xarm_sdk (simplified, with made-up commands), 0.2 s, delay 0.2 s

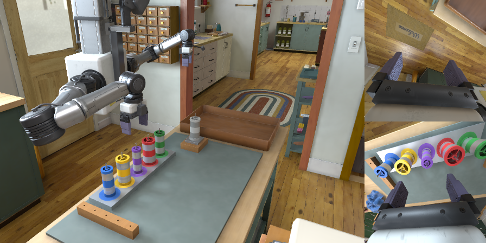R 315 -349 1065, 0 -1 -100, 32 95 0, 88. L 345 517 1135, 0 0 -100, 0 -100 0, 94. Base. Camera 698 -1266 1513, -19 90 -40, 98 21 0
right.set_servo_cartesian([315.2, -349.4, 1064.7, -179.7, 0.3, 161.2])
right.set_gripper_position(798)
left.set_servo_cartesian([345.2, 516.6, 1135.5, -179.9, 0.0, 0.0])
left.set_gripper_position(850)
base.move(0.0, 0.0, 0.0)

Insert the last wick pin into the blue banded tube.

right.set_servo_cartesian([323.8, -324.2, 1052.6, -179.9, 0.2, 164.7])
right.set_gripper_position(848)
left.set_servo_cartesian([345.0, 516.7, 1135.4, -180.0, 0.0, 0.0])
